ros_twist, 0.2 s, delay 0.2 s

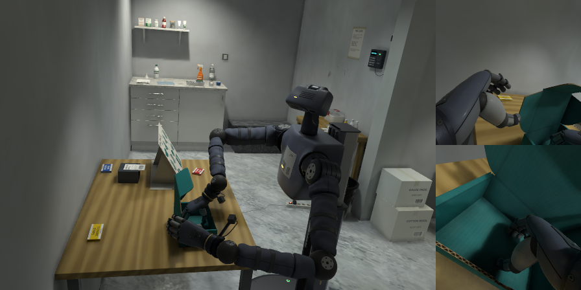R 517 18 17, 0 0 -100, 99 16 0, 60, tips 14 10 124, 21 86 125, 4 84 125, -12 88 121, -27 89 109. L 586 251 185, 27 -91 -32, -87 -9 -49, 60, tips 15 -9 124, 21 -84 126, 4 -84 125, -13 -85 122, -28 -87 109. Base. Camera 654 1284 861, -16 -93 -34, -99 14 8

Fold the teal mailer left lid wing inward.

right_twist: {linear: {x: 0.000, y: 0.000, z: 0.000}, angular: {x: 0.00, y: 0.00, z: 0.00}}
right_gripper: {position: 0.064}
right_thumb: {thumb_x: 0.000, thumb_y: 0.000, thumb_z: 0.000}
right_index: {index_x: 0.000, index_y: 0.000, index_z: 0.000}
right_middle: {middle_x: 0.000, middle_y: 0.000, middle_z: 0.000}
right_ring: {ring_x: 0.000, ring_y: 0.000, ring_z: 0.000}
right_little: {little_x: 0.000, little_y: 0.000, little_z: 0.000}
left_twist: {linear: {x: 0.046, y: -0.013, z: -0.049}, angular: {x: 0.00, y: 0.72, z: 0.14}}
left_gripper: {position: 0.061}
left_thumb: {thumb_x: 0.000, thumb_y: 0.000, thumb_z: 0.000}
left_index: {index_x: 0.000, index_y: 0.000, index_z: 0.000}
left_middle: {middle_x: 0.000, middle_y: 0.000, middle_z: 0.000}
left_ring: {ring_x: 0.000, ring_y: 0.000, ring_z: 0.000}
left_little: {little_x: 0.000, little_y: 0.000, little_z: 0.000}
cmd_vel: {linear: {x: 0.000, y: 0.000}, angular: {z: 0.00}}
